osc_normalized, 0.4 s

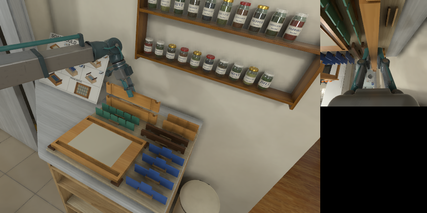R 788 -375 145, 1 -48 -88, 100 0 1, 13. Camera 142 -755 639, 76 26 -60, 42 -90 13

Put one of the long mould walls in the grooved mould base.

[-0.552, -0.027, -0.034, 0.000, 0.000, 0.000, 1.00]
